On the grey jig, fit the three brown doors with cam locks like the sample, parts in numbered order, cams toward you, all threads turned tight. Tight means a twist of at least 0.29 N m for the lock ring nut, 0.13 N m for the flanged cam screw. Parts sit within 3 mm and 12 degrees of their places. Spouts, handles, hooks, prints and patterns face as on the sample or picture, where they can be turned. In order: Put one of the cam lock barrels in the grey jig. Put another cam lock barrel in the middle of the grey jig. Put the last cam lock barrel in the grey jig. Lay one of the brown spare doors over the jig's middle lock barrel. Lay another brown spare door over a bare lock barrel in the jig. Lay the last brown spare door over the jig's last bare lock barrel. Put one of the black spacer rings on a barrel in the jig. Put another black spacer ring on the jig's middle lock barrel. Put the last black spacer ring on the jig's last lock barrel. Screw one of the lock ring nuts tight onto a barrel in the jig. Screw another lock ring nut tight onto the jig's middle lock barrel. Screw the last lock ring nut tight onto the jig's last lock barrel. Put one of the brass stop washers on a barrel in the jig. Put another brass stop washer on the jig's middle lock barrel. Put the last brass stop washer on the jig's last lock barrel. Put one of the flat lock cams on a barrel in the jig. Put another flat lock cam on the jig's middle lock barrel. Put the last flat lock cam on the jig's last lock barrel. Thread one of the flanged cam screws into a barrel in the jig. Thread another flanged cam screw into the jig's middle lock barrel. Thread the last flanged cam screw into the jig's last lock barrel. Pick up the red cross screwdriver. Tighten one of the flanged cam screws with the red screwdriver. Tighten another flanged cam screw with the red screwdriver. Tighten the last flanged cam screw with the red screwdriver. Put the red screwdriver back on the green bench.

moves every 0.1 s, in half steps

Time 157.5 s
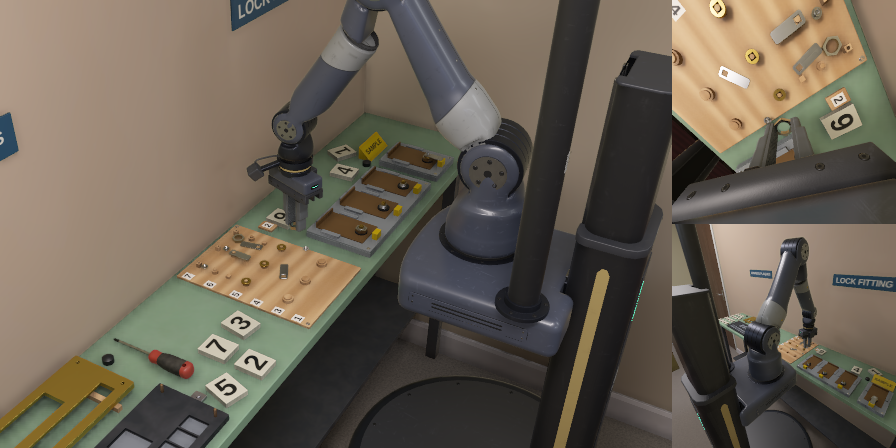C534 R487738603499600499428500570021e523605587

R589500559502450499500
R592498559502450499500
R591498558500450500500
R589498559500450500500
R589500559500450500500
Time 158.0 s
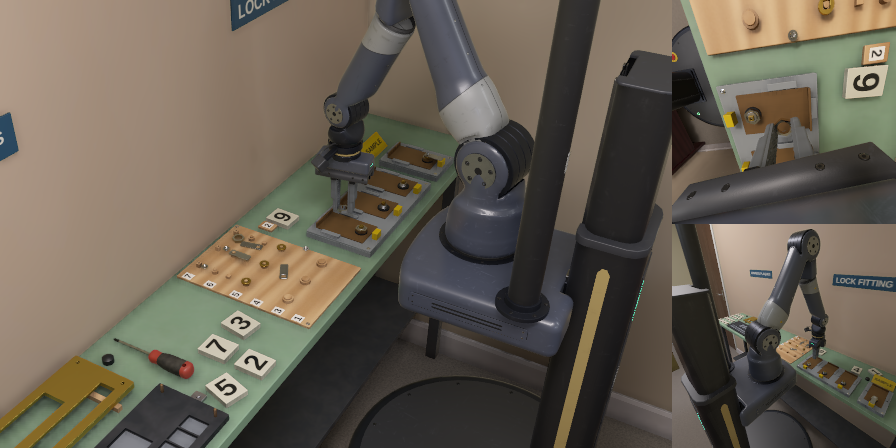C534 R512738619500600499405500530021e535601598

R583500556500450500500
R580500553502450499500
R567502545502456499500
R553506536500466500500
R538510525500476500500
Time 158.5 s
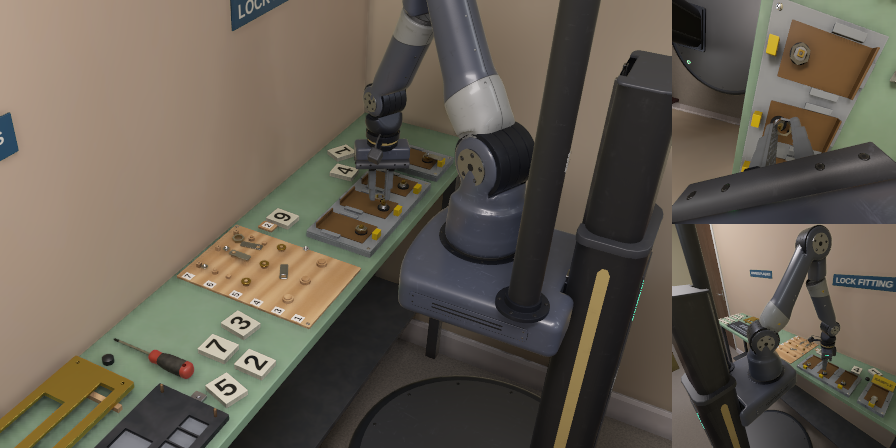C534 R530739631500600499400500491021e546601608

R522512514500484500500
R509508506
hold
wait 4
R500500500
R499500498
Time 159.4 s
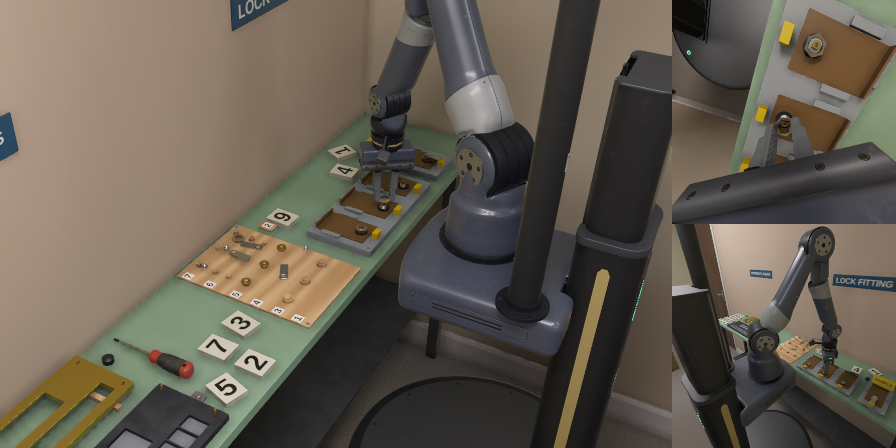C534 R532741632500600499401500486021e546602610

hold
R500500500
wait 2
R500502500
R500506500
R501510502
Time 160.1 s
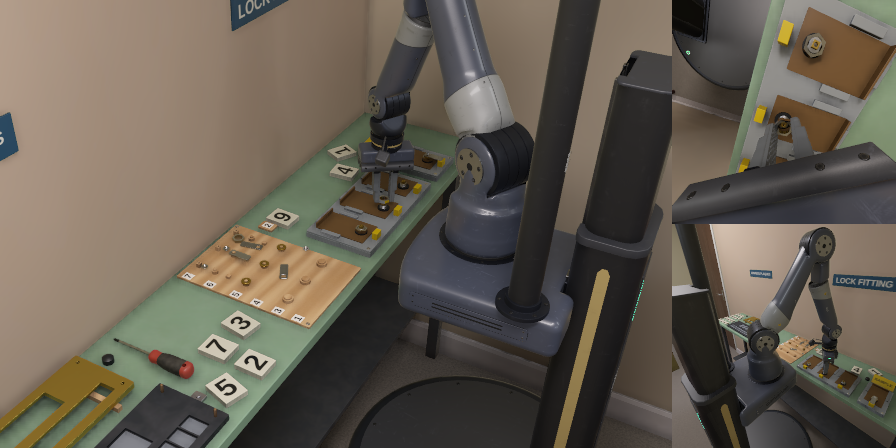C534 R532742632500600499401500486021e546603611

R501510502
R502508499
R502508499
R502508499
R500508500
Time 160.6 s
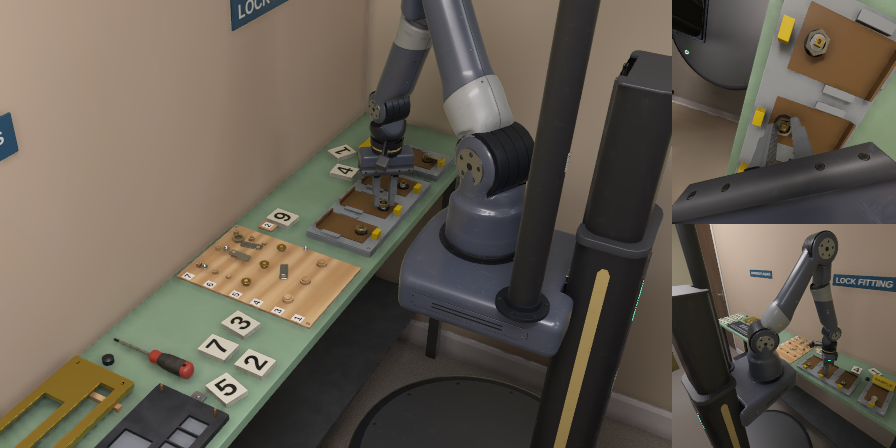C534 R532744632500600499401500486021e544604613

R500508500
R500508500
R500500500
hold
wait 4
R502500499502542499500
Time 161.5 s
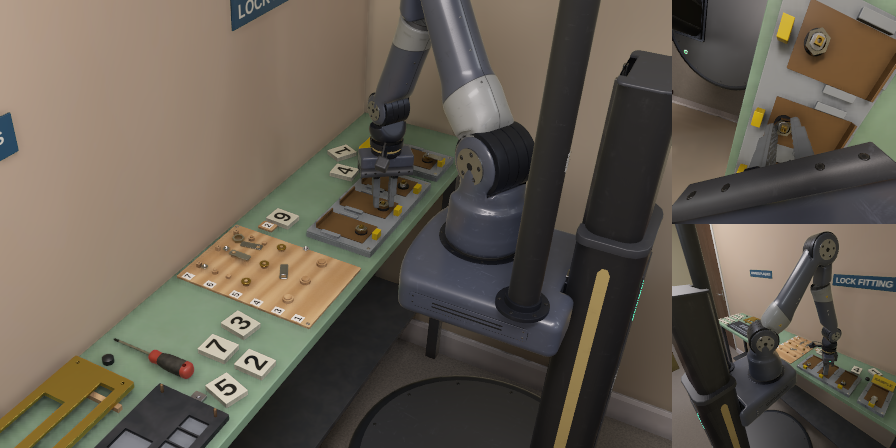C534 R532745633500600499401500486021e544605614

R502502499502586499500
R500502500500602500500
R500502500500606500500
R500502500500606500500
R500502500500606500500
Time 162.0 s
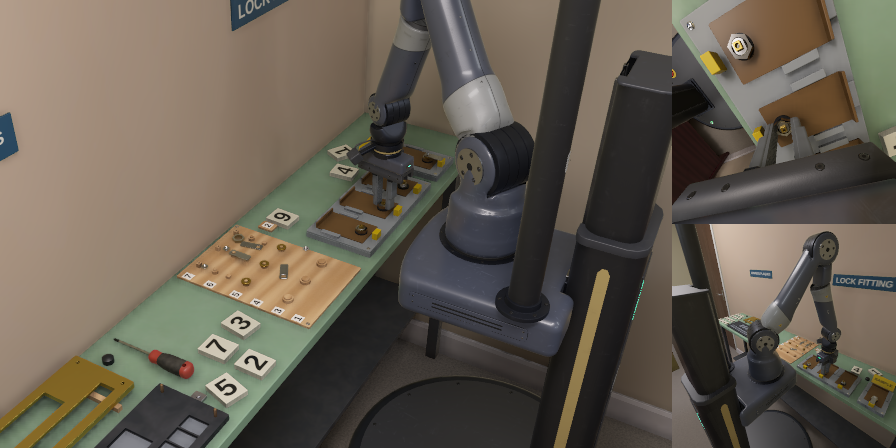C534 R532745632500600500427500569021e544605614

R500502500500608500500
R500502500500606500500
R500502500500606500500
R500502500500606500500
R498502501502604499500
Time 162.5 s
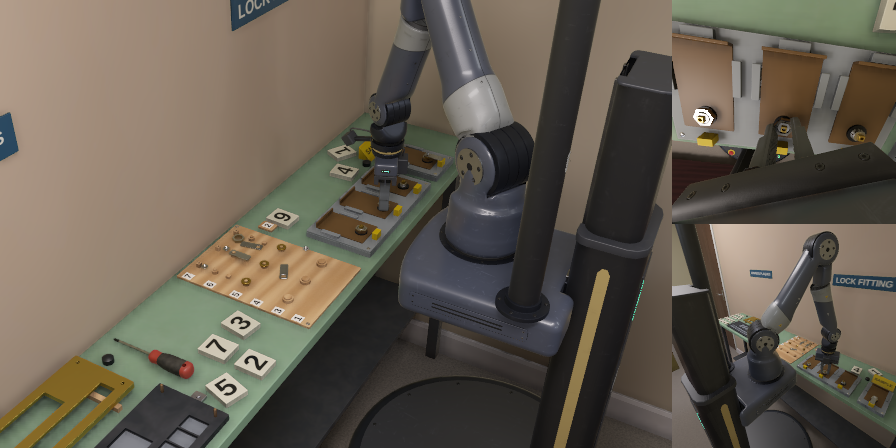C534 R532745632500600500518500598021e544605614

R498502501502606499500
R498502501500604500500
R498502501500606500500
R498502501500606500500
R501502502502604499500
